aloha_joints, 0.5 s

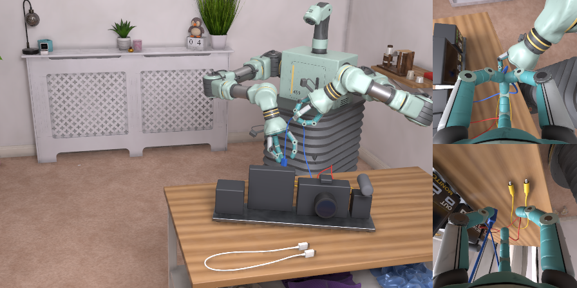R joints 84 9 -85 99 105 -81 -59, 451 137 116, 4 44 -90, -99 13 2, 44, tips 0 -30 147, 26 15 147, -26 15 147. L joints 83 63 -60 116 -94 81 -84, 468 185 277, 24 -67 -70, -49 -71 51, 0, tips 0 7 133, 7 -4 133, -7 -5 133. Torso joints 249. Base. Camera 1961 1098 854, -71 -60 -36, -66 76 2
[1.450, 1.094, -1.053, 2.024, -1.635, 1.420, -1.460, 0.00, 0.000, 0.007, 0.133, 0.007, -0.004, 0.133, -0.007, -0.005, 0.133, 1.470, 0.160, -1.487, 1.729, 1.840, -1.415, -1.032, 0.31, 0.000, -0.030, 0.147, 0.026, 0.015, 0.147, -0.026, 0.015, 0.147, 0.249, 0.000, 0.000, 0.000]

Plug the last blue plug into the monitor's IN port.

[1.450, 1.094, -1.053, 2.024, -1.635, 1.420, -1.460, 0.09, 0.000, -0.009, 0.119, -0.015, 0.009, 0.111, 0.015, 0.008, 0.111, 1.469, 0.149, -1.490, 1.716, 1.838, -1.416, -1.033, 0.29, 0.000, -0.033, 0.147, 0.021, 0.012, 0.148, -0.021, 0.012, 0.148, 0.249, 0.000, 0.000, 0.000]
